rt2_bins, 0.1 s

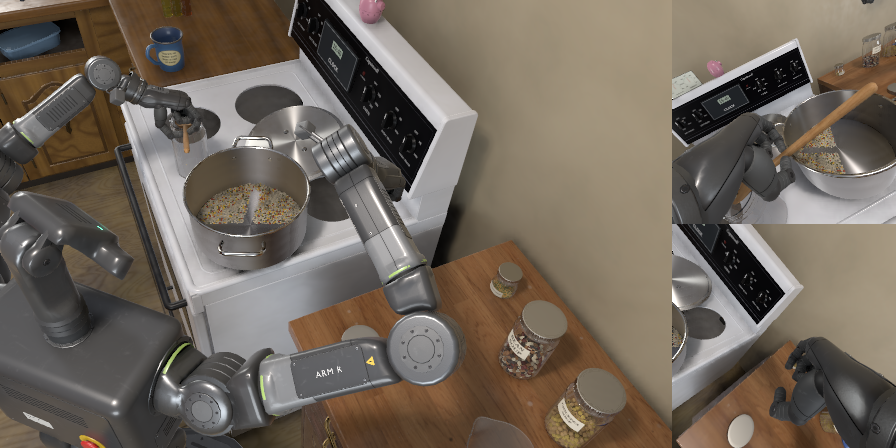R 425 -328 340, 0 0 -100, 91 -42 0, 17, tips 17 24 107, 17 70 108, 6 44 74, -10 40 66, -22 39 60. L 571 146 225, -7 -36 -93, -64 73 -23, 1, tips 18 -34 106, 19 -55 108, 6 -45 63, -10 -43 56, -22 -42 50. Camera -290 -473 1112, 63 18 -76, 34 -94 6

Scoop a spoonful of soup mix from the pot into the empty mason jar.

0 128 128 128 128 128 128 210 128 128 128 128 128 128 128 128 128 128 128 128 128 128 128 132 130 132 118 136 131 255 128 128 128 128 128 128 128 128 128 128 128 128 128 128 128
